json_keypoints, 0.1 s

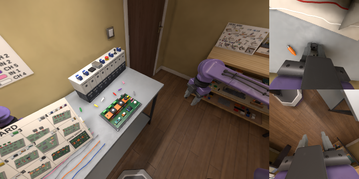R 473 -333 1072, 0 0 -100, 97 26 0, 49. L 381 624 878, -14 -15 -98, -75 66 0, 25. Base. Camera 129 -4 1543, 68 -3 -74, -5 -100 0
{"right": {"points": [473.4, -333.6, 1191.8, 440.0, -342.1, 1071.8, 506.7, -324.1, 1071.8]}, "left": {"points": [398.1, 642.3, 995.1, 364.6, 638.6, 877.8, 398.3, 609.2, 877.6]}, "base": [0.0, 0.0, 0.000]}

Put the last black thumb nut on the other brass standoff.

{"right": {"points": [473.4, -333.6, 1191.5, 440.0, -342.1, 1071.5, 506.6, -324.1, 1071.5]}, "left": {"points": [397.6, 643.5, 1003.5, 373.5, 631.7, 886.1, 388.9, 618.3, 886.0]}, "base": [0.2, 0.0, 0.000]}
